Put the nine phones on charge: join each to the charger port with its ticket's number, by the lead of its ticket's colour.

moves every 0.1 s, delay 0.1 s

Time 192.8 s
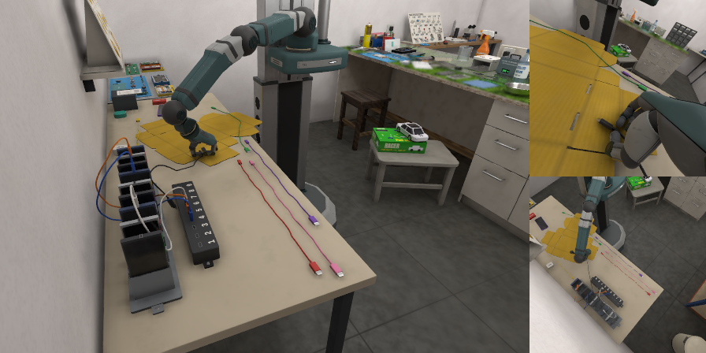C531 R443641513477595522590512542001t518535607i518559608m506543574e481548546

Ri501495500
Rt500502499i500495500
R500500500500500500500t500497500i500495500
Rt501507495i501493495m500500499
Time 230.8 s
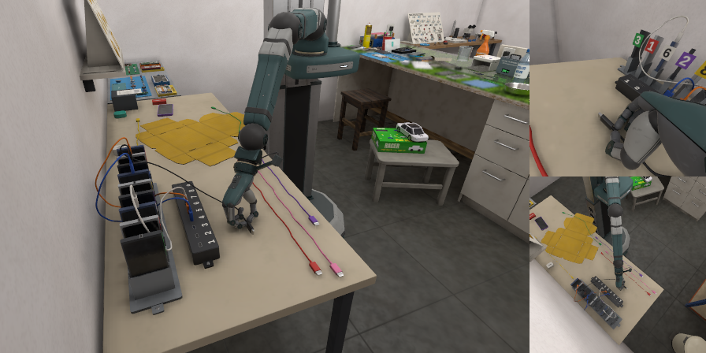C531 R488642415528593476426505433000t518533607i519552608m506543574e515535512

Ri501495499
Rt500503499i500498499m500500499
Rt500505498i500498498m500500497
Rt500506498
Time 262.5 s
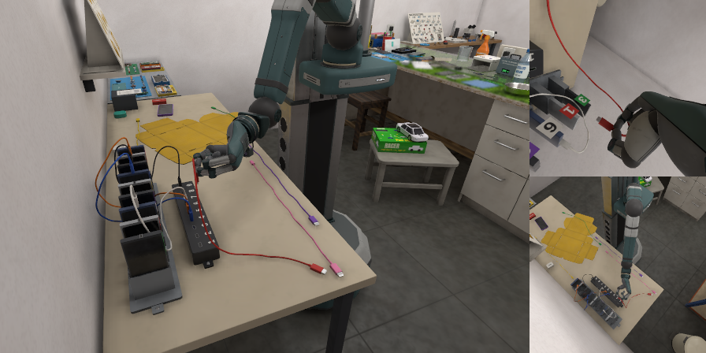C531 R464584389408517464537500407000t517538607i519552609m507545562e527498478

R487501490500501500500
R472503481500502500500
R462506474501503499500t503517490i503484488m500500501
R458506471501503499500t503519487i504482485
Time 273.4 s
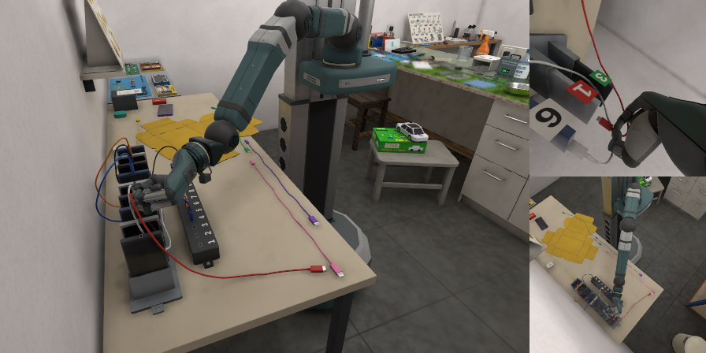C531 R438591371407518470531502405000t516539607i519552609m507545562e517525473

R501503501
R501504501
R500504501
R500504500
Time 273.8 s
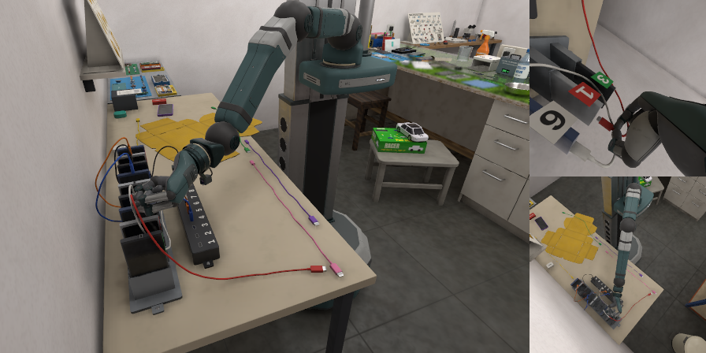C531 R438592371407518470531502405000t516539607i519552609m507545562e517525473

R500503500
R501504500
R501505501
Rt504517489i504483487m500500501
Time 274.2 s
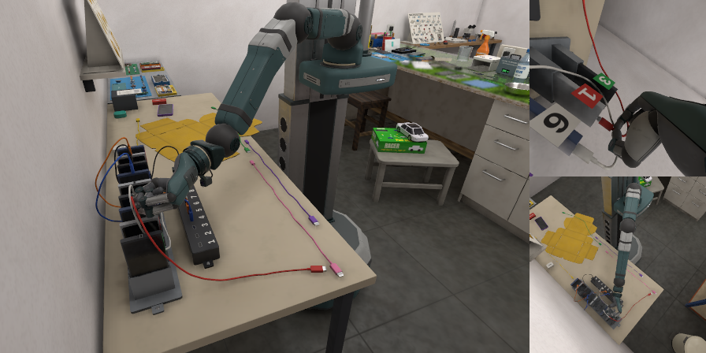C531 R438593371406518470531501405000t516539607i519552609m507545562e517527472

R500504500t504520486i505481484
Rt505522484i506479482
Rt505525481i506476479
Rt506528477i507474475
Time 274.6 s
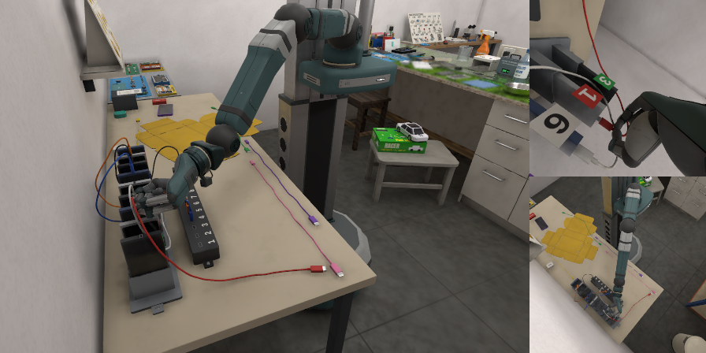C531 R438593371406518470531501405000t516539607i519552609m507545563e517527472

R500507501t507529475i508473473
R500509501
R500511501
R500514501
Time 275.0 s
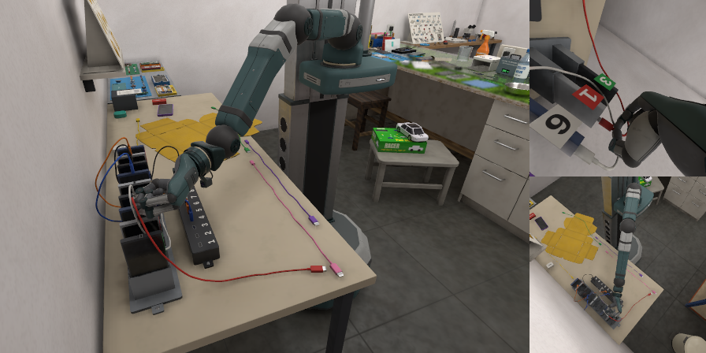C531 R438594371406518469531501405000t516540607i519552609m507545563e517528472

R500515502
R501516502
hold
hold
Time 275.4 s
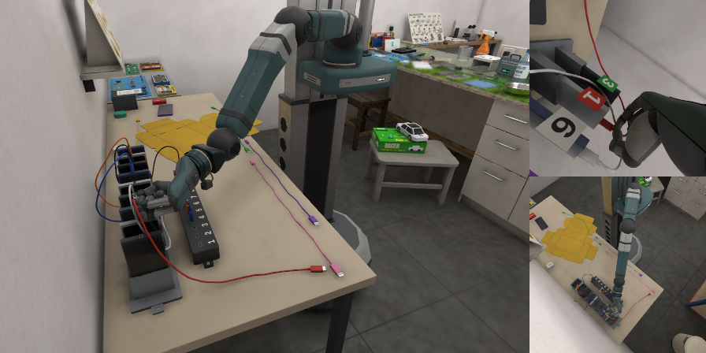C531 R438595371406517469531500405000t515540607i519553609m507545563e517529472

hold
R500507501501500500500
R500501501500500500500t507528476i507473474
R500500500t506522483i506480481m500500502
Rt503506494i501495493m500498507
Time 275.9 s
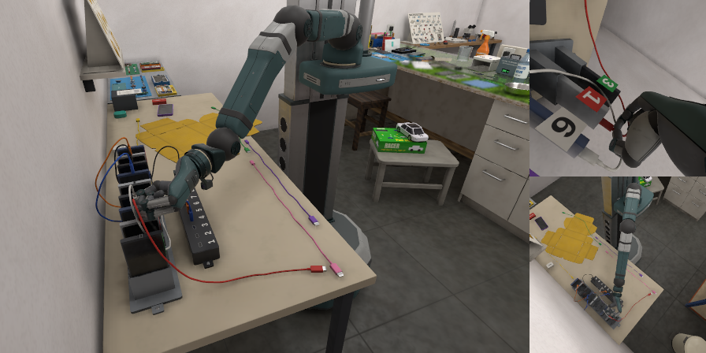C531 R438595372406518469531500405000t515540607i519552609m507545563e517528472

Rt502494500i499508498m500499507
Rt502491501i499510499m500499509
Rt502490502i499510500
R500499500t500495500i499505501m500499504
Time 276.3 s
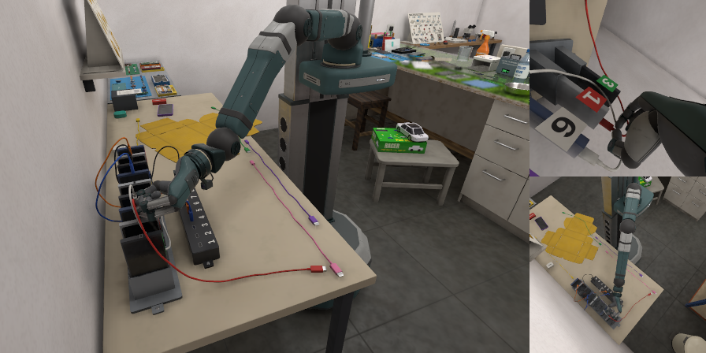C531 R438595372406518469531500405000t517536606i518558607m507544570e517528472

Rt500499499i500501500m499500502
Rt500501499
R502500501i500499500
R507499504
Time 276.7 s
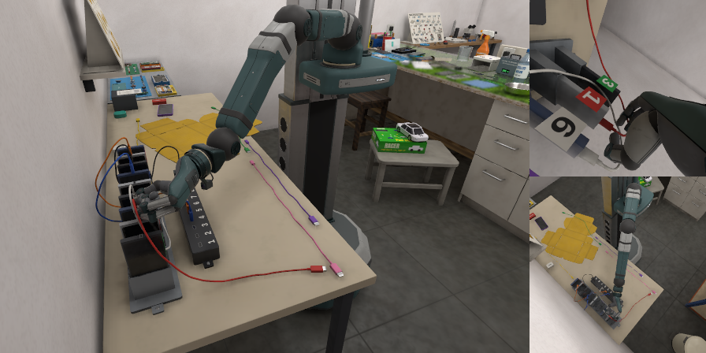C531 R438595372406517469531500405007t518531607i518563608m506543574e517527472

R517494511500499499500
R528489518499499497500
R540491520498499490500
R548499517498499482500
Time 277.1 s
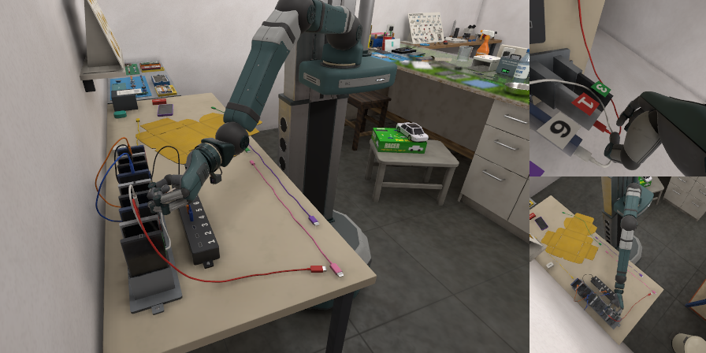C531 R448592377408521468533498405007t518531606i518562608m506543574e521513474

R551507511497500476500
R550513506497502471500
R549517503498503469500
R548518501499504469500
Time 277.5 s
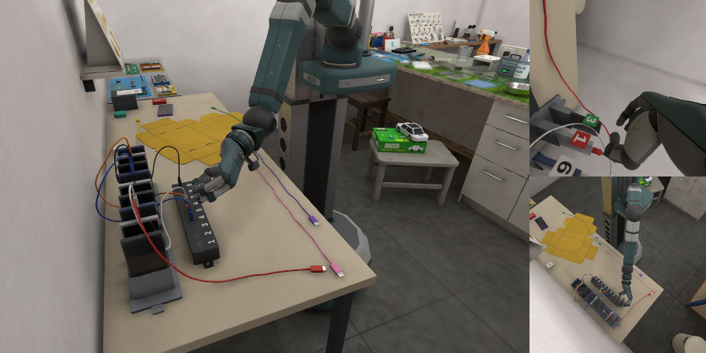C531 R467596381418547467530485406007t518531606i518562608m506543574e527504475

R546519500500506470500
R544520499501507470500
R541521498501509471500
R539522496502511472500
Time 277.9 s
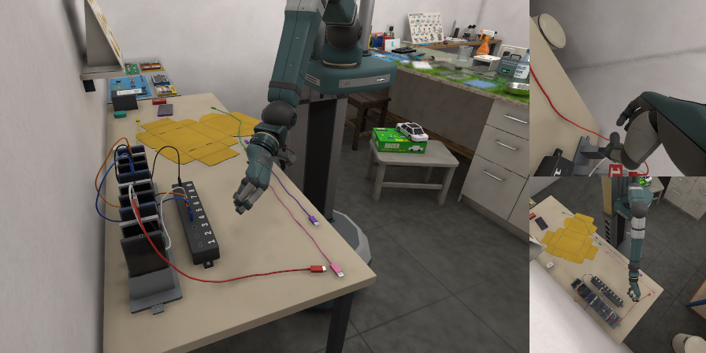C531 R490607382448581474509475404007t518531606i518562608m506543574e534500473

R536524495503512472500
R533525494504514473500
R531526493504515474500
R529526492505516475500
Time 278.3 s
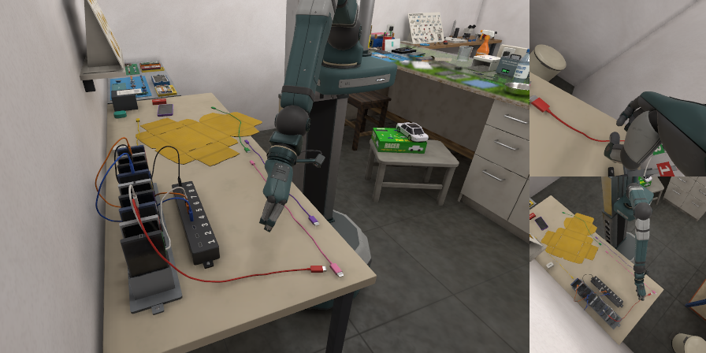C531 R506618381481597486481482403007t518531606i518562608m506543574e538504469

R528526492506517477500
R525525493505517480500
R520521495504514484500
R515515496504510489500
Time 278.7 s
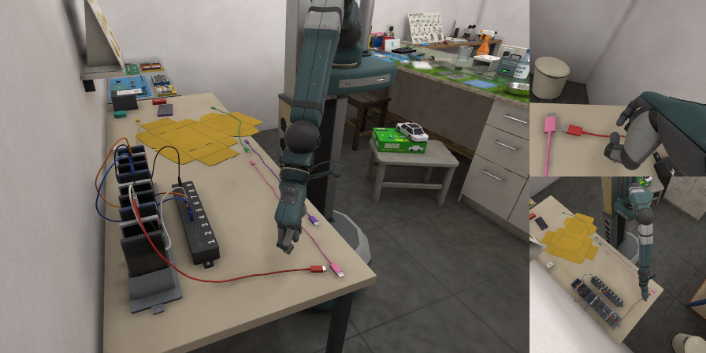C531 R517628379508600495457498410007t518531606i518562608m506543574e540511466

R508507498502505494500
hold
R500499499500500500500
R500499499500500500500
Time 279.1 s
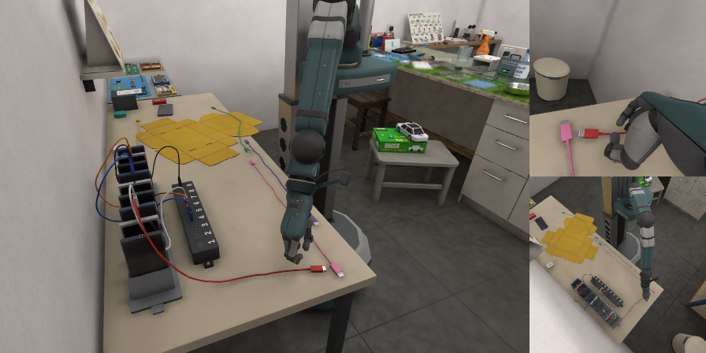C531 R521632378518598497449507414007t518531606i518562608m506543574e541514464

R500500500
R501502500
R503510500500499500500
R506518499500498501500
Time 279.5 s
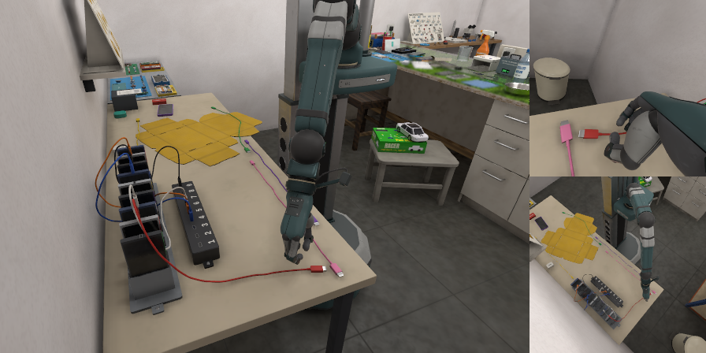C531 R522632378518598497449507414007t518531606i518562608m506543574e541516464

R506521499500498501500
R504518499
R501514500500499500500
R500510501
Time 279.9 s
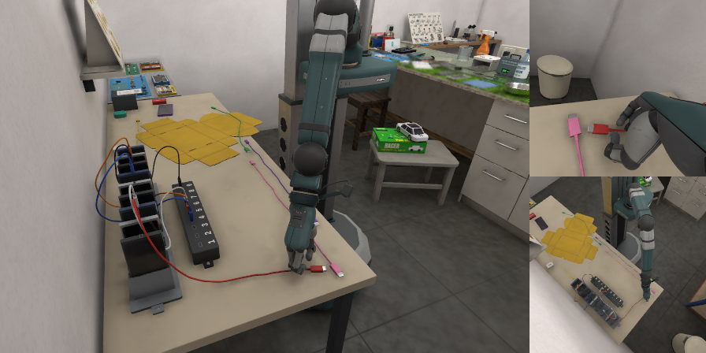C531 R524641378517598498451507413007t518531606i518562608m506543574e542522462

R501505504500500500500
R501502507
R501501508
R501501507
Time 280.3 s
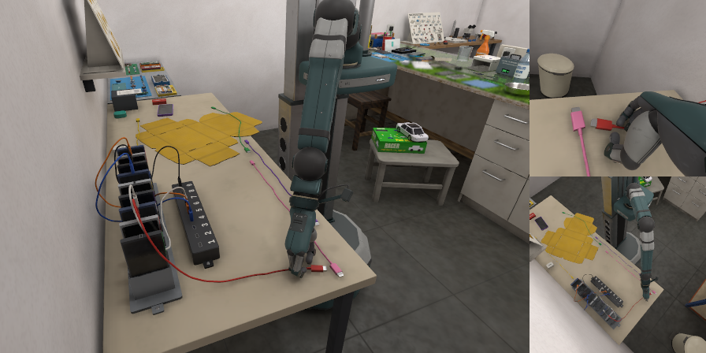C531 R524643380517599498451506413006t518531606i518562608m506543574e542521462

hold
R500501502
hold
hold
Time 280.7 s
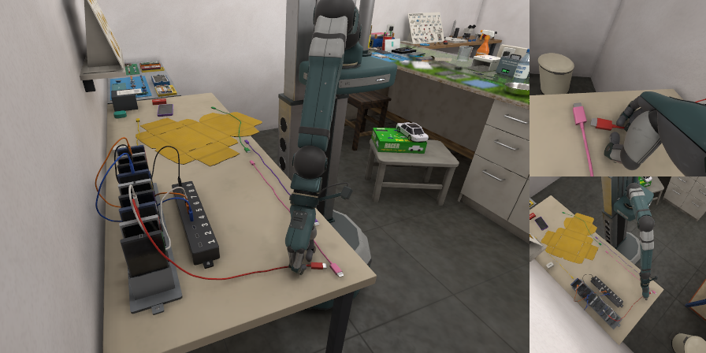C531 R524643381517599498451506413006t518531606i518562608m506543574e542521462

hold
hold
R501501498
R502502495
Ri500500501
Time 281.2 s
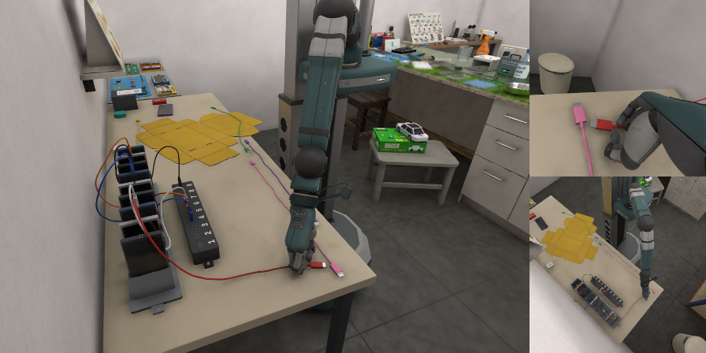C531 R524643380517599498451506413006t518531606i518562607m506543574e542522462

hold
hold
hold
R501501499i499501502
R501501498t500505500i500496502
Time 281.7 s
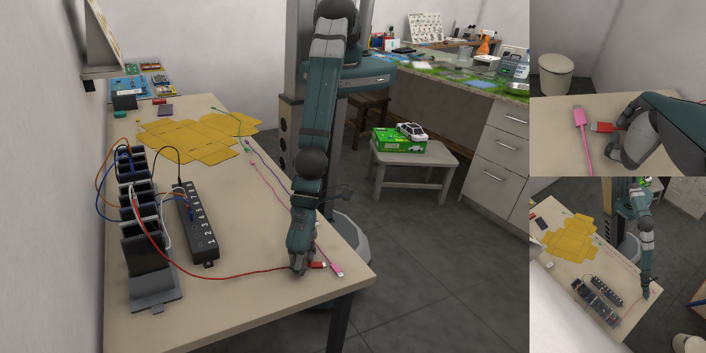C531 R524643380517599498451506413006t518532606i518561607m506543574e542522462

Ri500496501
Ri501495500
Ri501495500
Rt500502500i501495500
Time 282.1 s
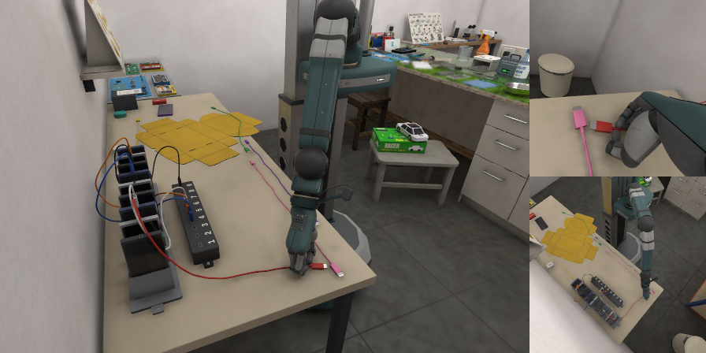C531 R524643379517599498451506413000t518536607i519557608m506543574e542522462

Ri500496500
Rt500497500i500496500
Ri500496500
Ri500496499
